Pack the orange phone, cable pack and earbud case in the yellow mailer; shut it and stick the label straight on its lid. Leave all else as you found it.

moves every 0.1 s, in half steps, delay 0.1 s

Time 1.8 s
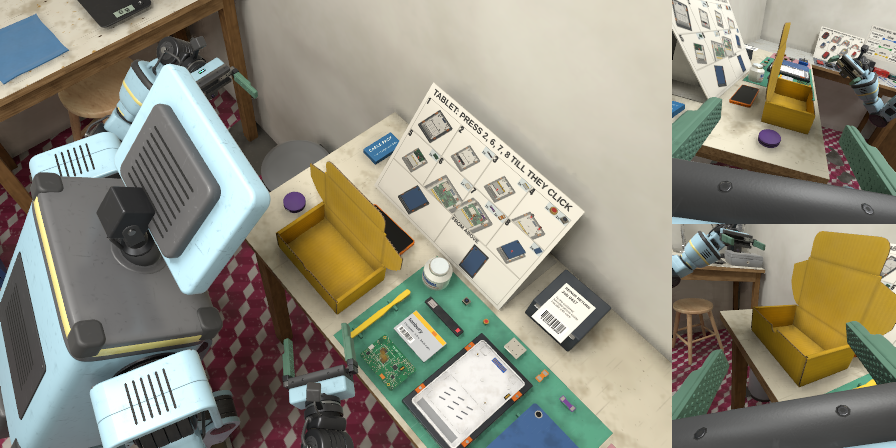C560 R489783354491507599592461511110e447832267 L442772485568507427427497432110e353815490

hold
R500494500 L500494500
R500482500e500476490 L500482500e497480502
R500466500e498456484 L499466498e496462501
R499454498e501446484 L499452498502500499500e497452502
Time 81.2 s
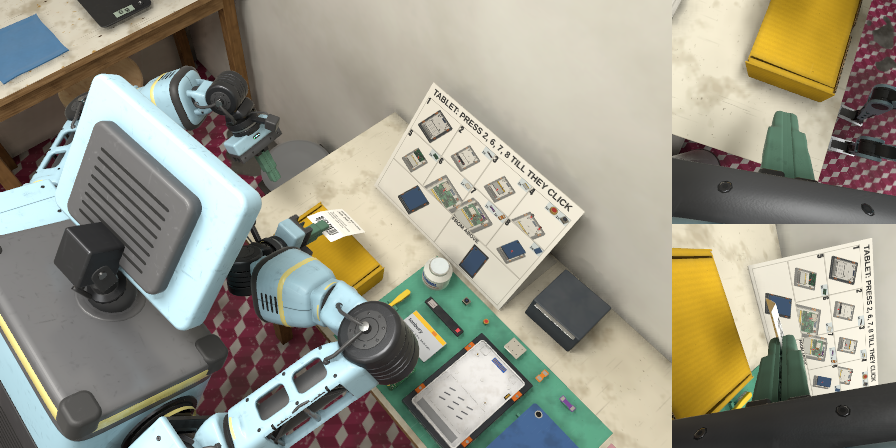C560 R492774406563542565533409527000e513719328 L465782444539583461432497426000e371759466

R486550505
R494526502
hold
R500500500
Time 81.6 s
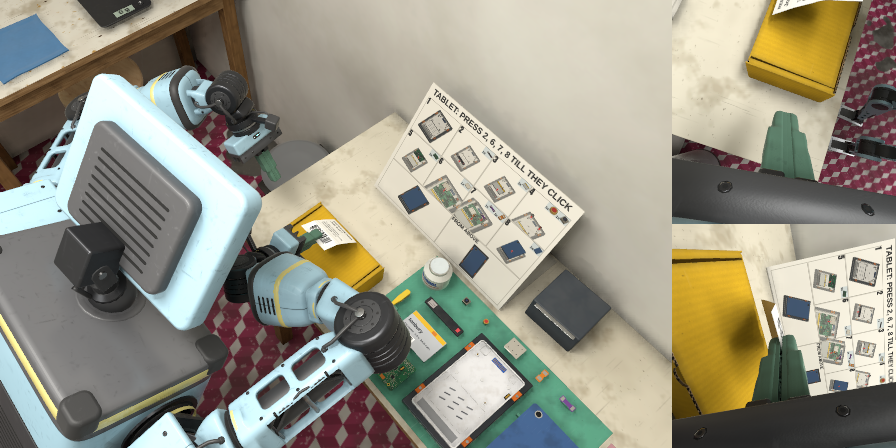C560 R490781407563542565533409527000e512724332 L465782444539583461432497427000e371759466

hold
R500502500 L503500498
R507518500 L518504484501502502500
R512532499e502516503 L535508467504504502500
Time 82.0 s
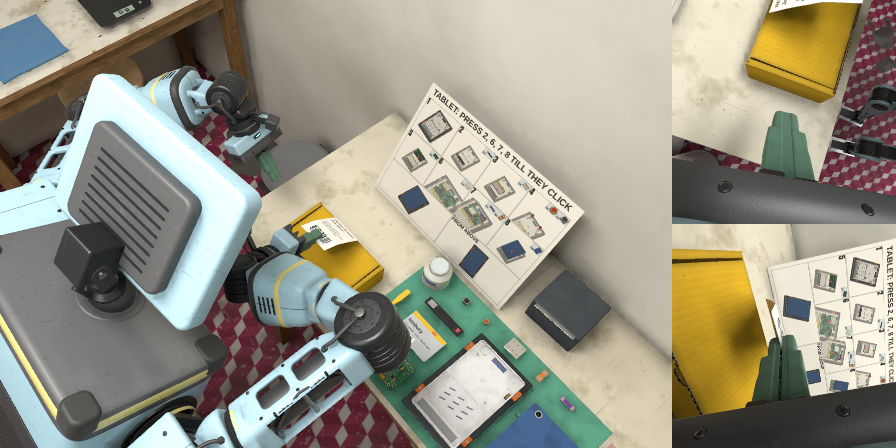C560 R490781407563542565533409527000e512724332 L466782443539583461432497427000e371759466

R508536497e502520506 L555510450507506503500
R498534494e495520511 L570512440508508504500
R490536490 L575518433507508507500
R487528489 L577510432508508504500
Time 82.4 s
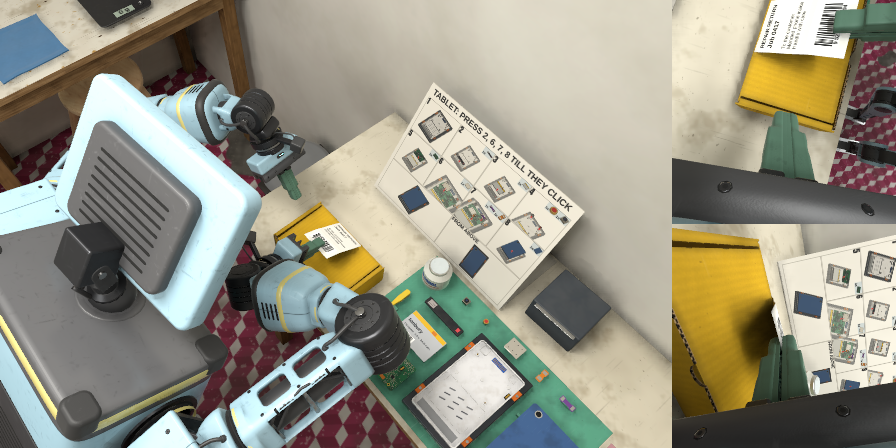C560 R491790406563542565533409527000e512729334 L481786430533587463428498431000e391760462

R487532489 L577514429510508503500
R489534491 L575516433510508503500
R493534493 L567524442508508504500
R494528495 L552532455505506504500
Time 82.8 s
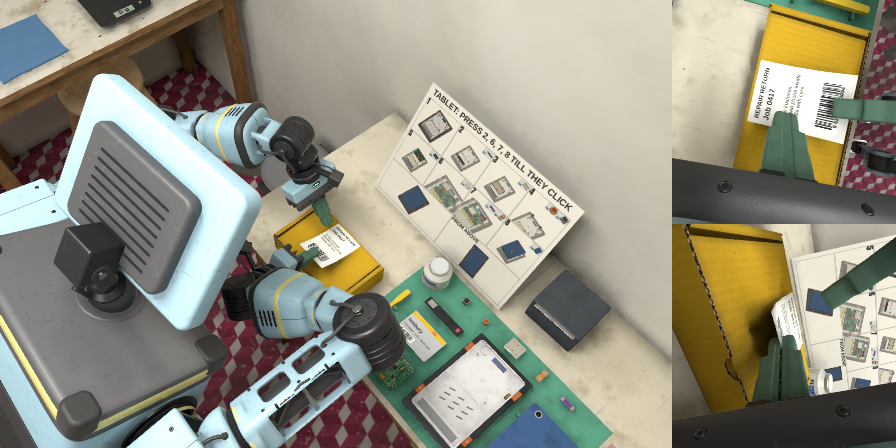C560 R488797404563542565533409527000e511735336 L497790416528590467424499435000e410759453

R496516498 L530538473
L512538489
L503524498502500499500
hold
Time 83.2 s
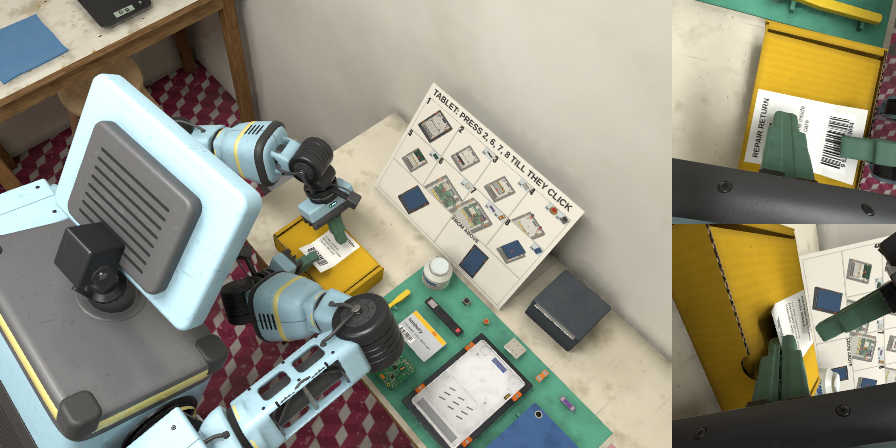C560 R488800403563542565533409527000e511736336 L501797412526591468423500436000e414761449

R499500498
hold
hold
hold
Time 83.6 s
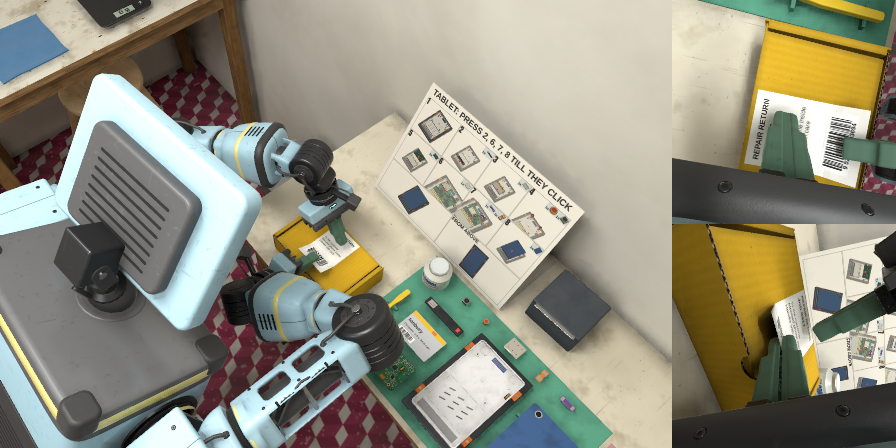C560 R488800403563542565533409527000e511736336 L502797412527591468423500436000e414761449

L503506500
L508516504
L511522505
L512522503
L510518503
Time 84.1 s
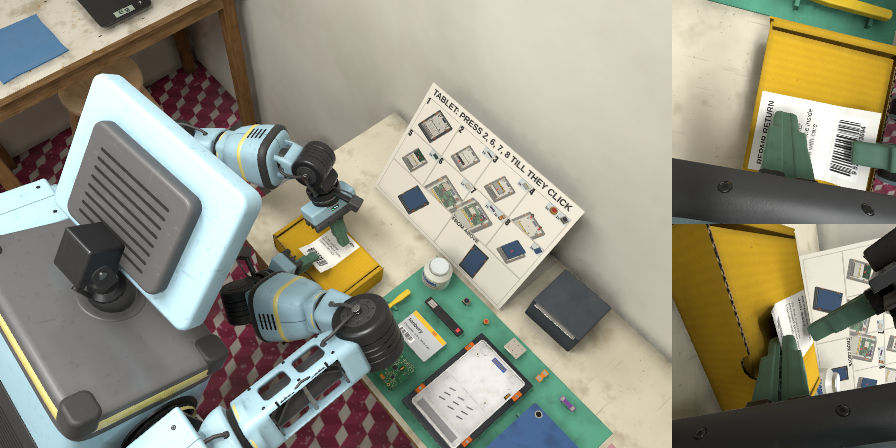C560 R488800403563542565533409527000e511736336 L503800413527591468423500437000e415763448

L506512501
hold
L503510500
hold
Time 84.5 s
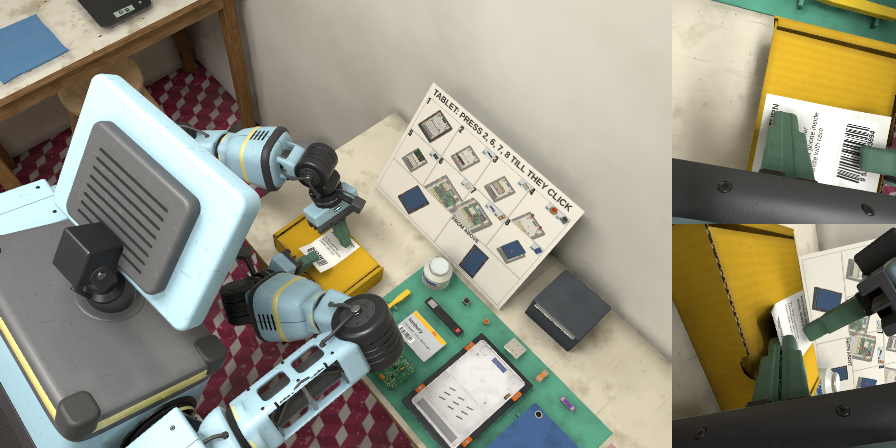C560 R488799403563542565533409527000e511736336 L504801413527591468423500437000e416763448

hold
R500500500500500500514
R500498500500500500512 L501508502
R500496500
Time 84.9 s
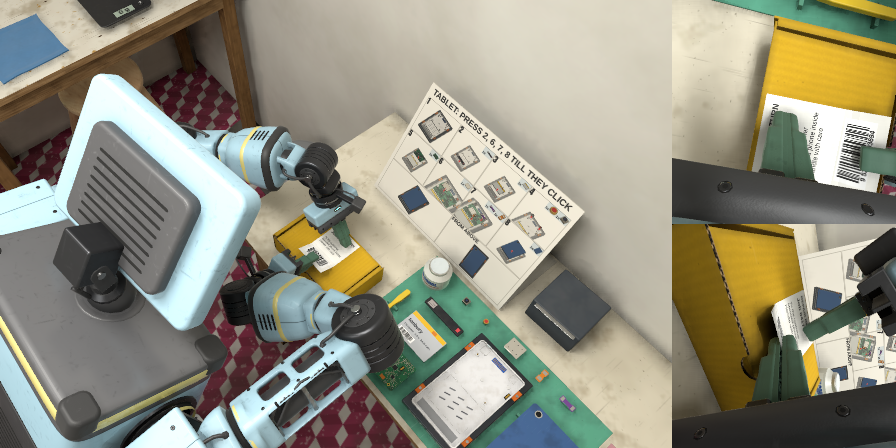C560 R488799403563542565532409527008e511736336 L504801413527591468423500437000e416763448

R495500496498500501500
R482496486e491496509
R467494472497500500500e481482521
R463504470494500495500e467480536
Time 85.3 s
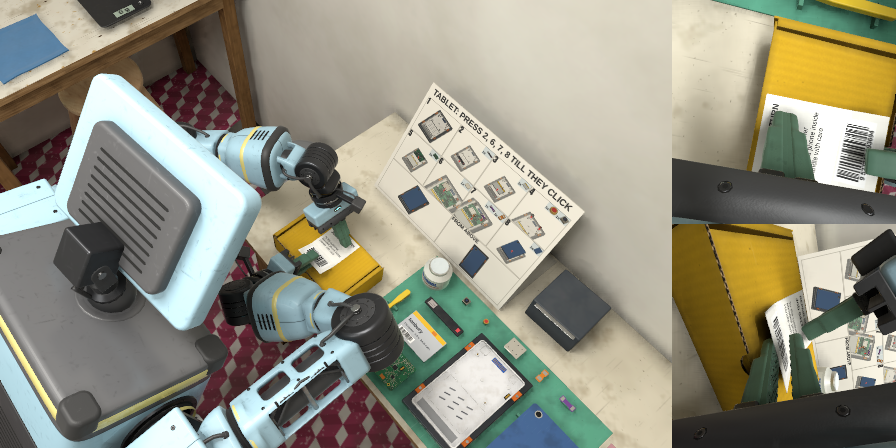C560 R485798401563542565533409527012e509734338 L504801413527591468423500437000e416763448

R463520470489500491500e455488547
R468532473485500489500e450490551
R476538480483500487500e445498550
R494532495487500489500e457492536
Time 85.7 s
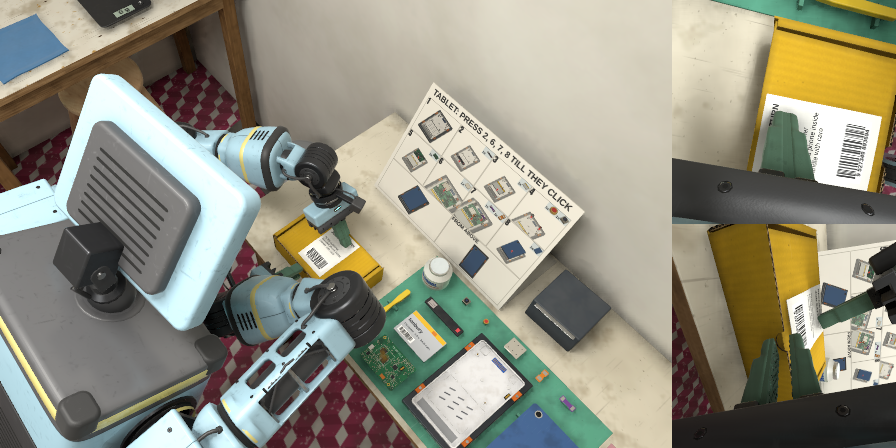C560 R478802395565543562527410534012e502732346 L504801413527591468423500437000e416763448

R510526507494500495500e476496518 L503510500
R518520514
R518514514
R511508509
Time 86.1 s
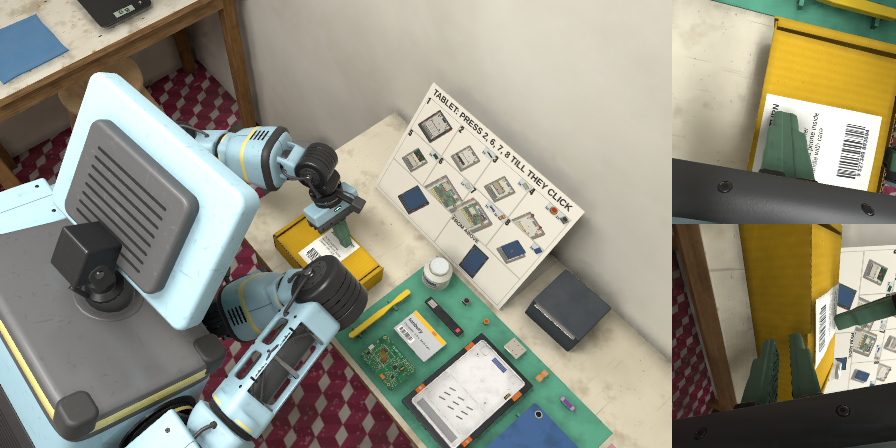C560 R479808396568543560522411539012e497732351 L504801413527591468423500437000e416762447

L500508500
hold
hold
L494510495
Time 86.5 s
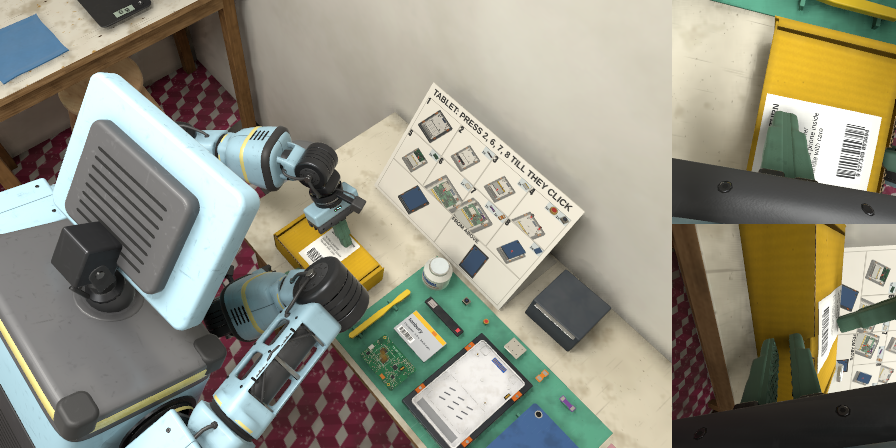C560 R479809397568543560522411539012e497732351 L504801413527591468423501436000e416762447

L484510484
L474510477
L468510473
L470508472
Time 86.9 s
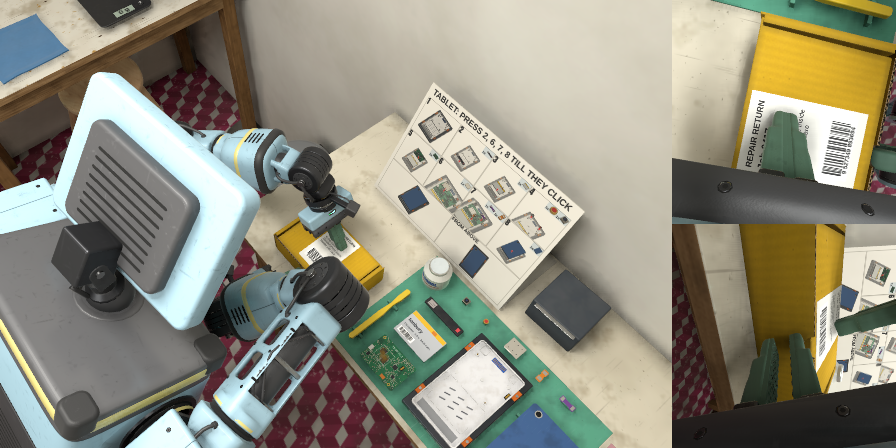C560 R479809397568543560522411539013e497732351 L500801410528591469423501436000e413764449

L470508472
L468508473497500502500
L468508473
L470508472
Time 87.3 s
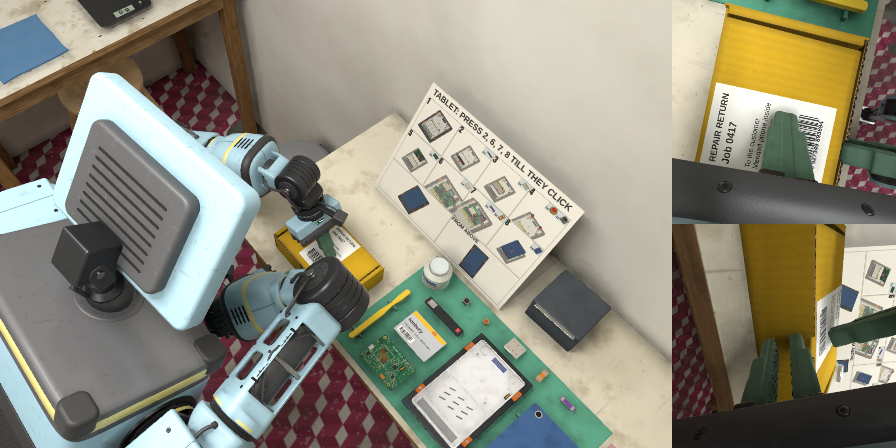C560 R479809397568543560522411539012e497732351 L494802405528591468423501436000e409765451

L470508472
L471508474
L472508475
L477508482
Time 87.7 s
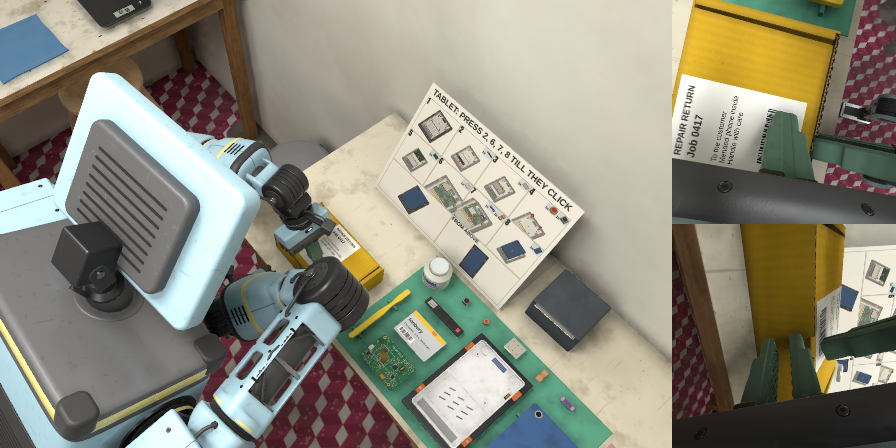C560 R479809397568543560522411539012e497732351 L489802400528591469423501436000e407766452

hold
R504502502
L498506497
hold
R500492497 L499496498
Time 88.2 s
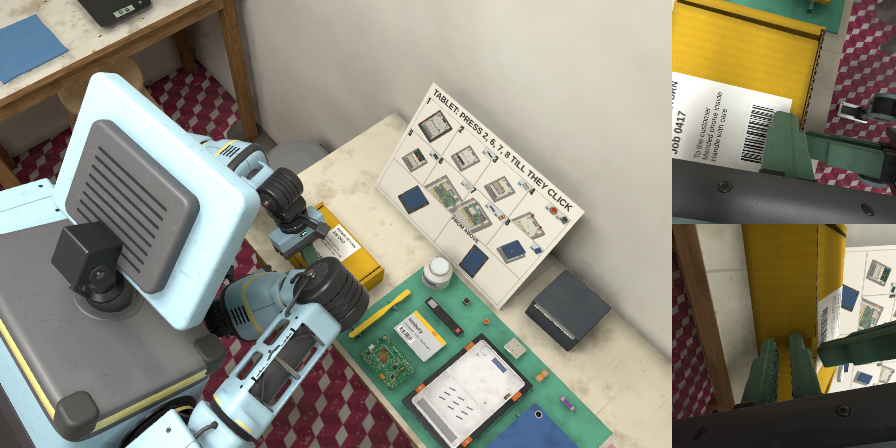C560 R479809397568543560522411539012e497732351 L487802399528591468423501436000e406767453

R495478489 L497476500
R500452483 L494448512
R516426484 L484430529
R543416484499502498540 L470428554500500500540
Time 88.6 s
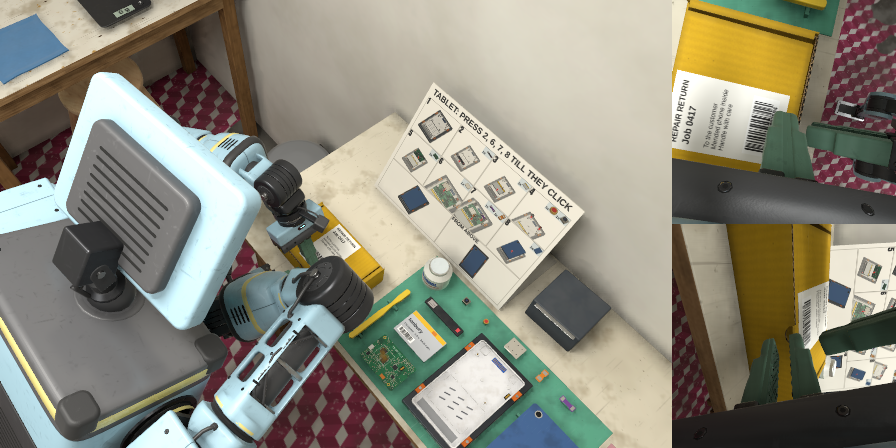C560 R481799394567543560523411539012e500724347 L485792401527591468423500436000e405762455

R568420478500502500540 L454438580501500502540
R585428471500500500540 L445446591501500502540
R591436466500500500538e546430386 L445454591500500500540
R591442466e548452374 L451462579500500500539
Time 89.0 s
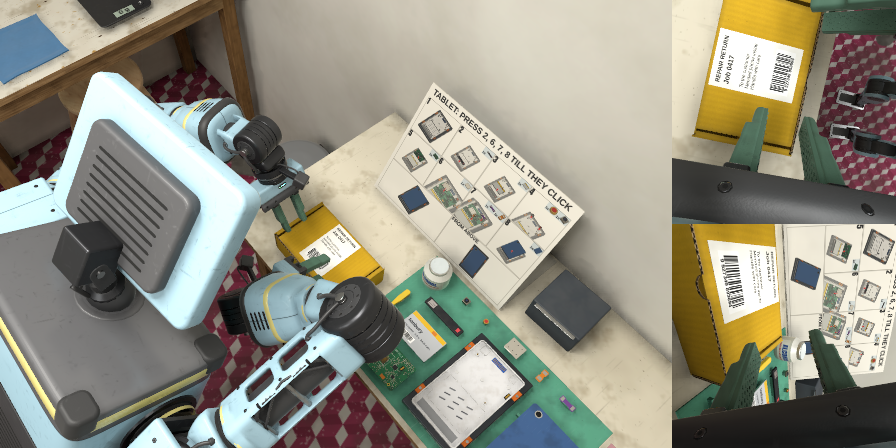C560 R498783388568543559523411539061e510708326 L474780420527591468423501436045e392756463

R588446468e557492363 L463474559
R576456472500500500500e554520373 L480484534
R555470480e537528407 L495494514
R532482489e521518443
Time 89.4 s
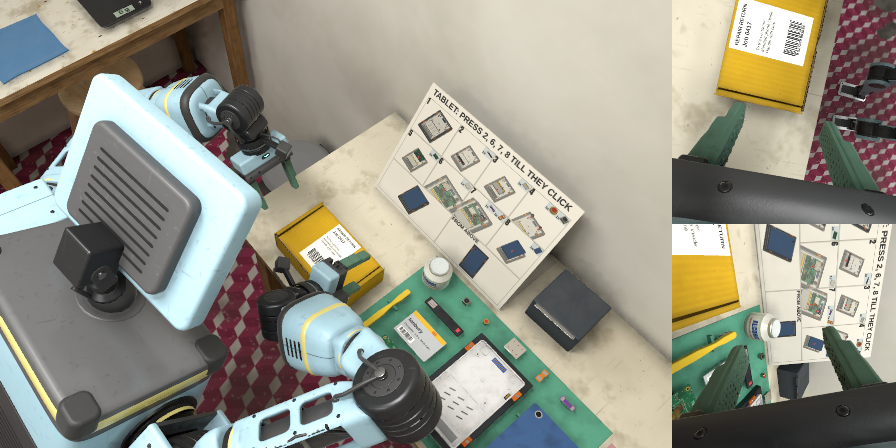C560 R514773382568543559523411539070e520709299 L469776428527591468423501436069e385754465

R513492498e508508477
L498502501
hold
hold
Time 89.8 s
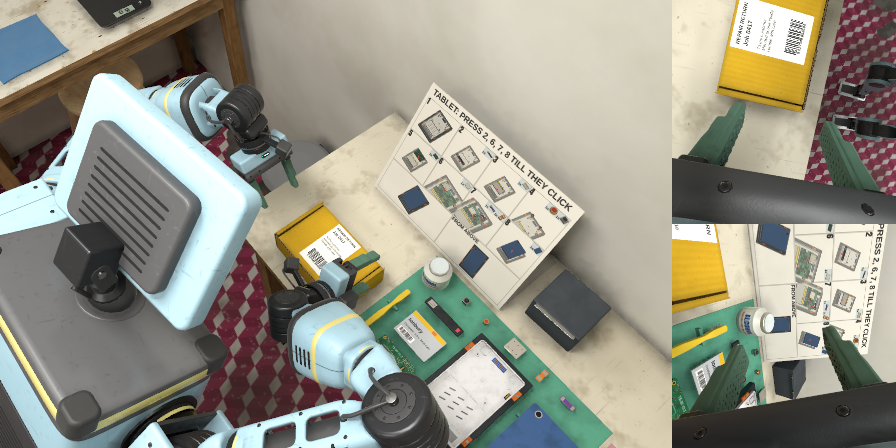C560 R516772381568543559523411539070e521710296 L469776429527591468423500436069e385754465

hold
hold
hold
hold
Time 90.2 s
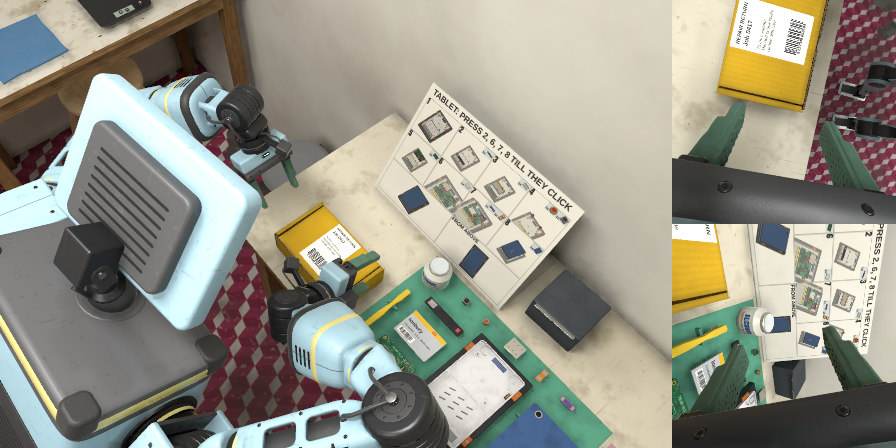C560 R516772381568543559523411539070e521710297 L469776428527591468423500436069e385754465

hold
hold
hold
hold
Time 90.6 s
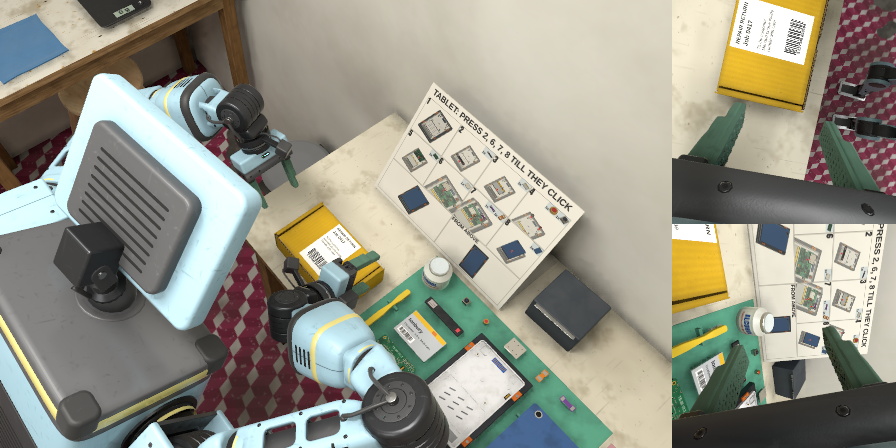C560 R516772381568543559523411539070e521710297 L469776428527591468423500436069e385754465

done
